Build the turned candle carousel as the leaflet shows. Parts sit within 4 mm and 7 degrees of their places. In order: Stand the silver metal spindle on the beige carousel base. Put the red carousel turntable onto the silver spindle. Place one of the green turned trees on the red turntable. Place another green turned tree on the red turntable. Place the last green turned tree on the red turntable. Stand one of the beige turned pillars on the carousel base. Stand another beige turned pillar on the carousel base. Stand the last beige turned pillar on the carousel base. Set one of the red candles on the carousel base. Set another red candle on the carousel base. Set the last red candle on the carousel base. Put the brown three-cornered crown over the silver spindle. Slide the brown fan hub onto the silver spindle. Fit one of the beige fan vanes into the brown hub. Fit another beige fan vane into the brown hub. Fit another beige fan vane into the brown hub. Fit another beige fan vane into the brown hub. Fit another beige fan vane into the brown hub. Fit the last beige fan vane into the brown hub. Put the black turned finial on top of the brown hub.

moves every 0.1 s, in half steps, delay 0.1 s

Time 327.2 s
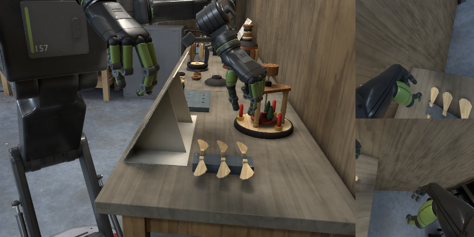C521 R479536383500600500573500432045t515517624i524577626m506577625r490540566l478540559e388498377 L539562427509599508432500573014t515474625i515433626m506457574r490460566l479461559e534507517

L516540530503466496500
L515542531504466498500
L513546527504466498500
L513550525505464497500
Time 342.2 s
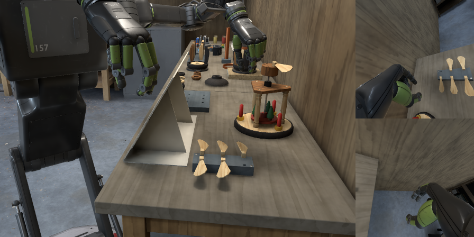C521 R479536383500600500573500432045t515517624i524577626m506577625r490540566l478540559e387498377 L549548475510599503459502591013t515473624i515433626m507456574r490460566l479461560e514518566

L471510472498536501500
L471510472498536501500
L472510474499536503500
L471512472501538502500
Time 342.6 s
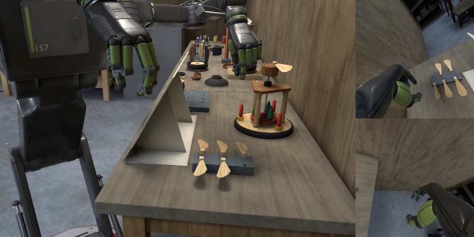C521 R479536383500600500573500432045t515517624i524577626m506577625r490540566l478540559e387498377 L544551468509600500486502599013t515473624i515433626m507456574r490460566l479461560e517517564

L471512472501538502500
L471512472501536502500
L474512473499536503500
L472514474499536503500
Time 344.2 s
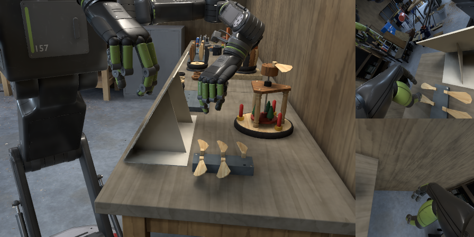C521 R479536383500600500573500432045t515517624i524577626m506577625r490540566l478540559e387498377 L522568444502600497583500555013t515473624i515433626m507456574r490460566l479461560e533508529

L475534475501536502500
L476536477502536499500
L476540477502538499500
L478544480502538499500e496516429
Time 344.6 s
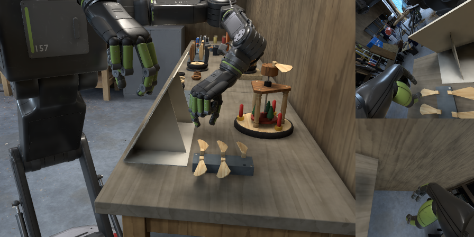C521 R479536383500600500573500432045t515517624i524577626m506577625r490540566l478540559e387498377 L517576438501600498595500530013t515473624i515433626m507456574r490460566l479461560e535511515

L480550481500536500500e495516432
L482554485500534500500
L487556489502534499500
L492548493502528499500
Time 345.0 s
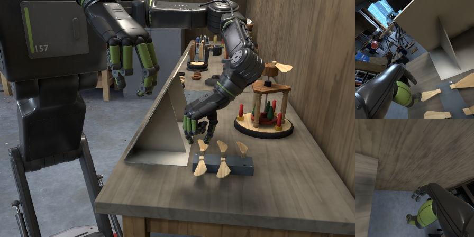C521 R479536383500600500573500432045t515517624i524577626m506577625r490540566l478540559e388498377 L513588434500600499600500503013t515473624i515433626m507456574r490460566l479461560e534515502

L495538498502520499500
L496518500499510498500
L496504502499504498500
hold
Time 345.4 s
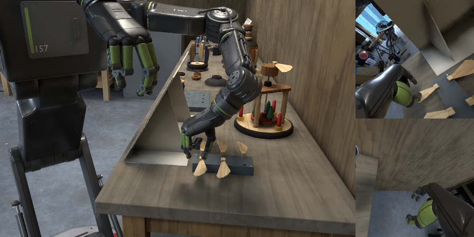C521 R479536383500600500573500432045t515517624i524577626m506577625r490540566l478540559e388498377 L512596433500600500599500487013t515473624i515433626m507456574r490460566l479461560e532519495

hold
hold
hold
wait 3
L505504518
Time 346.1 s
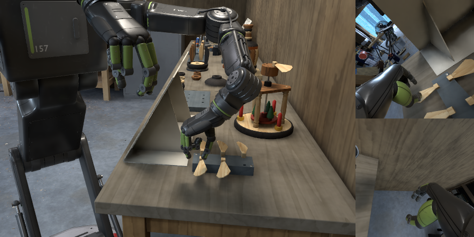C521 R479536383500600500573500432045t515517624i524577626m506577625r490540566l478540559e388498377 L512596433501600500599499487013t515473624i515433626m507456574r490460566l479461560e532519495

L515512535
L519514547e507498533
L519514547
L513516532
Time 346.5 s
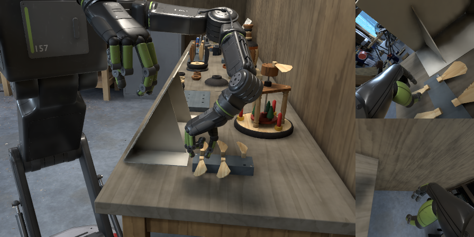C521 R479536383500600500573500432045t515517624i524577626m506577625r490540566l478540559e388498377 L516599441501600500599499487013t515473624i515433626m507456574r490460566l479461560e533520500

L507520517
L502516504500500500500
L498514501
hold
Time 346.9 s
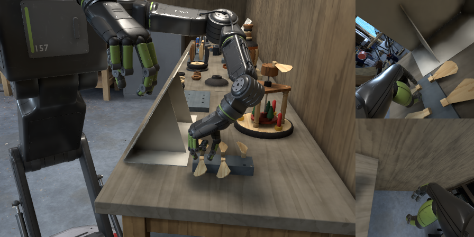C521 R479536383500600500573500432045t515517624i524577626m506577625r490540566l478540559e387498377 L517603444500600500599500487013t515473624i515433626m507456574r490460566l479461560e534521503

hold
hold
Lt500494500i500506500
hold
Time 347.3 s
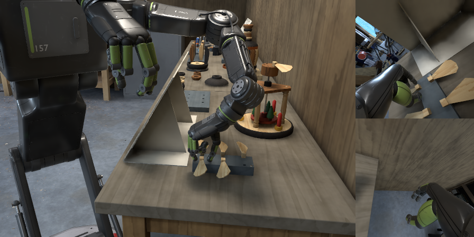C521 R479536383500600500573500432045t515517624i524577626m506577625r490540566l478540559e387498377 L517604444500600500599500487013t515473624i515434626m507456574r490460566l479461560e534522502

Lt500494500i500507500
Lt500495500i501507500
Lt500496500i501507500
Lt500495500i500502499
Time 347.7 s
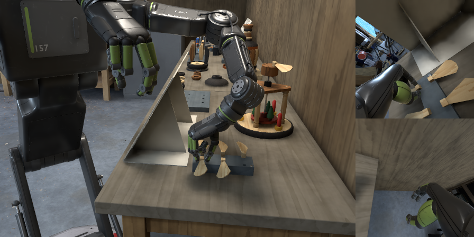C521 R479536383500600500573500432045t515517624i524577626m506577625r490540566l478540559e387498377 L517604444500600500599500487002t515466625i516441627m507456574r490460566l479461560e534522502

Lt500499500i500505499
Lt501495498i502509497m500500499r500500499l500500499
L498494501t501495498i502511497m500500497r500500497l500500497
L498488501
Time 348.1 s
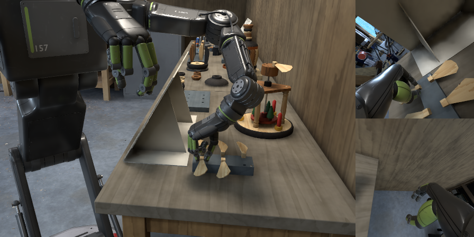C521 R479536383500600500573500432045t515517624i524577626m506577625r490540566l478540559e388498377 L517604444500600500599500487001t515465624i516442627m507456573r490460565l479461559e534522502

L498478501t500494498m500500497r500500497
L498470501m500500497r500500497l501500498
L498466501t500494498m500500497l501499498
L498466501i501508497m500500497r500499498l500499498
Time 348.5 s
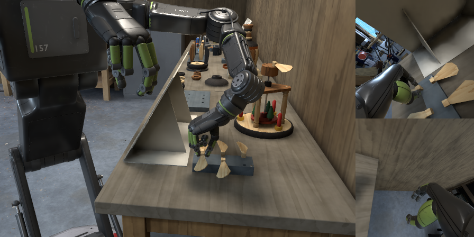C521 R479536383500600500573500432045t515517624i524577626m506577625r490540566l478540559e388498377 L517599444500600500599500487001t515466624i516443626m507456569r490460561l479461556e534520504

L496472500
L496486500
Li501507498m500500499r500499499l500500499
hold
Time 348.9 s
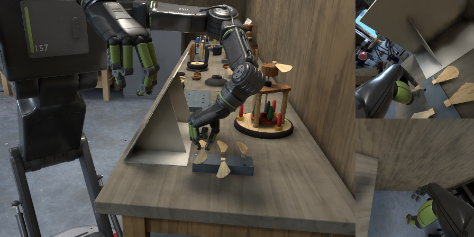C521 R479536383500600500573500432045t515517624i524577626m506577625r490540566l478540559e388498377 L517595444500600500599500487001t515466624i516444626m507456567r490459560l478460555e534518505

hold
hold
hold
L496498502
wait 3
L498480501500494500500
